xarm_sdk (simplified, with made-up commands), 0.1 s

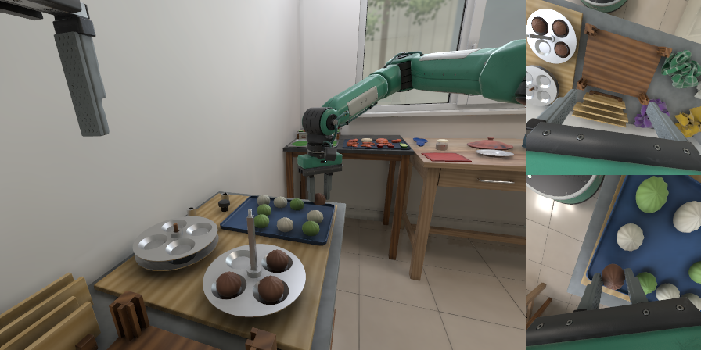R 482 -355 884, -1 0 -100, 87 49 -1, 36. L 639 204 1152, 0 0 -100, 0 100 0, 110. Base. Camera 449 302 1164, 27 -91 -31, -96 -27 -5
right.set_servo_cartesian([481.8, -355.4, 884.4, -179.7, -0.2, 119.2])
right.set_gripper_position(277)
left.set_servo_cartesian([638.8, 204.1, 1151.7, 179.9, -0.1, -179.9])
left.set_gripper_position(850)
base.move(0.0, 0.0, 0.0)

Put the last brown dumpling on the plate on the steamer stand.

right.set_servo_cartesian([484.7, -349.4, 894.3, -180.0, 0.0, 118.7])
right.set_gripper_position(271)
left.set_servo_cartesian([638.6, 204.1, 1151.8, 179.9, -0.1, -179.9])
base.move(0.1, 0.1, 0.0)
